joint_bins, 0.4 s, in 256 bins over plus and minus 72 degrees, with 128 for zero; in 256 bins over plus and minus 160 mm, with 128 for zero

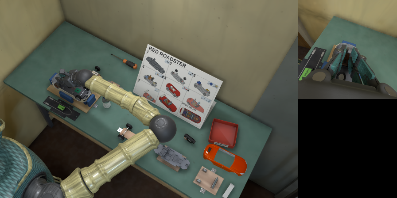R joints 102 33 78 117 102 30 -8, 626 166 865, 5 77 -64, 100 -6 0, 17. Torso joints 459. Camera -39 -687 2355, 45 22 -87, 47 -88 1

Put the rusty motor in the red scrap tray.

140 129 129 130 128 131 144 0 128
